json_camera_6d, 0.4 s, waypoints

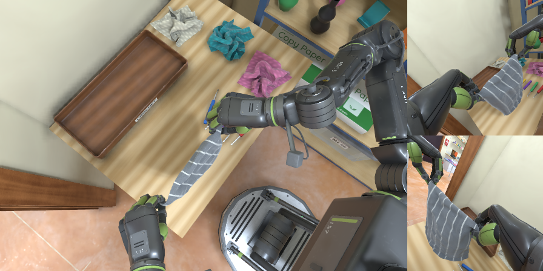R 35 -12 645, -37 29 88, -92 -28 -29, 0, tips 16 44 122, 21 57 125, 4 54 124, -13 52 122, -27 53 109. L -92 149 591, 10 -17 98, 41 90 12, 0, tips 15 -43 123, 20 -55 125, 5 -49 124, -13 -47 122, -28 -50 109. Base. Camera 933, 1 -25 -97
{"right": {"position": [0.035, -0.012, 0.645], "rotation": [-0.166, 0.915, -0.369, -0.915, -0.282, -0.287], "gripper": 0.000, "thumb": [0.016, 0.044, 0.122], "index": [0.021, 0.057, 0.125], "middle": [0.004, 0.054, 0.124], "ring": [-0.013, 0.052, 0.122], "little": [-0.027, 0.053, 0.109]}, "left": {"position": [-0.092, 0.149, 0.591], "rotation": [0.905, -0.394, -0.164, 0.414, 0.903, 0.116], "gripper": 0.000, "thumb": [0.015, -0.043, 0.123], "index": [0.020, -0.055, 0.125], "middle": [0.005, -0.049, 0.124], "ring": [-0.013, -0.047, 0.122], "little": [-0.028, -0.050, 0.109]}, "base": [0.000, 0.000, 0.000]}

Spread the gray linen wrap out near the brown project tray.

{"right": {"position": [0.040, -0.011, 0.635], "rotation": [-0.213, 0.916, -0.340, -0.905, -0.316, -0.286], "gripper": 0.000, "thumb": [0.017, 0.052, 0.119], "index": [0.020, 0.049, 0.122], "middle": [0.004, 0.054, 0.124], "ring": [-0.013, 0.053, 0.122], "little": [-0.027, 0.054, 0.109]}, "left": {"position": [-0.090, 0.154, 0.592], "rotation": [0.882, -0.448, -0.145, 0.466, 0.875, 0.130], "gripper": 0.000, "thumb": [0.016, -0.054, 0.120], "index": [0.020, -0.048, 0.123], "middle": [0.004, -0.047, 0.123], "ring": [-0.013, -0.048, 0.122], "little": [-0.028, -0.050, 0.109]}, "base": [0.000, -0.001, 0.000]}
